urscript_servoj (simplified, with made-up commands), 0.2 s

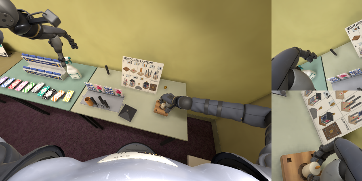R joints 51 54 -97 105 20 -33 56, 457 -189 71, 0 0 -100, 87 50 0, 22, tips 15 26 124, 24 63 125, 6 63 125, -10 43 56, -22 42 51. L joints 65 66 -36 124 69 -97 46, 477 297 477, 0 0 -100, -100 0 0, 96, tips 15 12 123, 23 -106 124, 6 -106 125, -10 -41 66, -21 -39 60. Torso joints 786. Base. Camera 121 3 756, 55 2 -84, 4 -100 0
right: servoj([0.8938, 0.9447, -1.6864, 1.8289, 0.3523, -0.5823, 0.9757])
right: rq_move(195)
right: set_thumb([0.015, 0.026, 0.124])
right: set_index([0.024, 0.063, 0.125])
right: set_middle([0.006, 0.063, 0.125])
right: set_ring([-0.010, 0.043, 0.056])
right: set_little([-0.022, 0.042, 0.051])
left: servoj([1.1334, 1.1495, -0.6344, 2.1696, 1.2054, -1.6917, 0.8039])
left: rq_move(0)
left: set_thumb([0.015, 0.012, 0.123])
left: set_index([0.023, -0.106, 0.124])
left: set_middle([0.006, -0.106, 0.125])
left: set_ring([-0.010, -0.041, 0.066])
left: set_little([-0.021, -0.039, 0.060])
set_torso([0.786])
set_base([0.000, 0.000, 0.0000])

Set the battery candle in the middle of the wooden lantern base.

right: servoj([0.8940, 0.9385, -1.6900, 1.8151, 0.3667, -0.5683, 0.9710])
right: rq_move(234)
right: set_thumb([0.018, 0.044, 0.119])
right: set_index([0.022, 0.053, 0.122])
right: set_middle([0.006, 0.055, 0.122])
right: set_little([-0.021, 0.041, 0.052])
